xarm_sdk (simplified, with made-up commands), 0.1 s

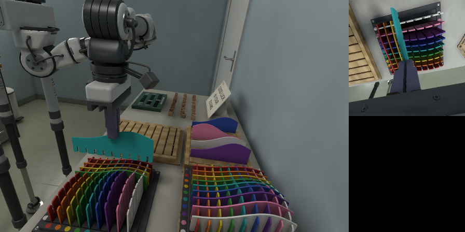R 612 -284 171, 0 0 -100, 1 -100 0, 2. Base. Camera 768 -636 397, -6 90 -43, 99 11 10
arm.set_servo_cartesian([612.2, -284.3, 171.1, -179.8, -0.1, 0.7])
arm.set_gripper_position(17)
base.move(0.0, 0.0, 0.0)

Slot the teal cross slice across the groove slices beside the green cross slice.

arm.set_servo_cartesian([601.7, -296.5, 150.9, -179.9, 0.0, 0.7])
arm.set_gripper_position(2)
base.move(0.1, -0.1, 0.0)
